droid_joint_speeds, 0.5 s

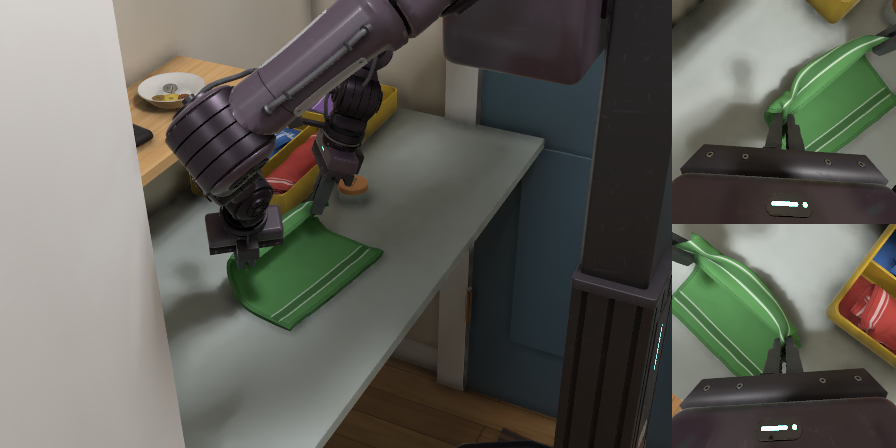R joints 49 36 -99 90 -30 -31 82, 427 -72 73, 27 23 -93, 66 -75 0, 5. L joints 47 44 -97 88 -22 -19 65, 449 116 73, 29 -35 -89, -76 -65 0, 5. Torso joints 886. Base. Camera -323 1167 995, 42 -72 -55, -88 -48 -3

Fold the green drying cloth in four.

[-0.08, -0.14, 0.06, -0.07, -0.34, -0.14, 0.25, 0.95, 0.02, -0.15, -0.01, -0.04, -0.40, -0.19, 0.17, 0.95, 0.000, 0.000, 0.000, 0.000]
